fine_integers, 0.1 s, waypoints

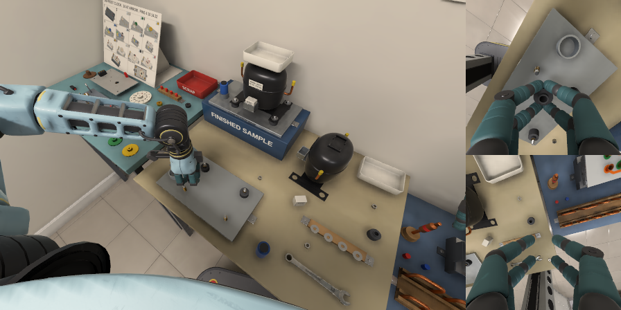R 315 -388 1035, 0 1 -100, -62 -79 -1, 24, tips 19 -20 131, 19 20 131, -19 20 131, -19 -20 131. L 375 205 876, 1 0 -100, 98 22 1, 0, tips 19 7 130, 19 -7 130, -19 -8 130, -19 7 130. Base. Camera 124 16 1379, 58 13 -80, 22 -97 0
31497,-38823,103484,-29631,10216,27,2400,1855,-1986,13085,1857,2034,13079,-1857,2002,13085,-1857,-2001,13128,37549,20537,87633,19562,24466,64,0,1865,734,13013,1857,-721,13015,-1857,-804,13006,-1857,670,13019,0,0,0

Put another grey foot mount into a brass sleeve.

31497,-38823,103484,-29707,10091,-22,2379,1855,-1958,13079,1857,2091,13101,-1857,1987,13075,-1857,-1879,13047,35750,22996,86833,20751,23543,-56,0,1883,533,12926,1857,-225,12741,-1857,-247,12790,-1857,113,12712,71,18,5
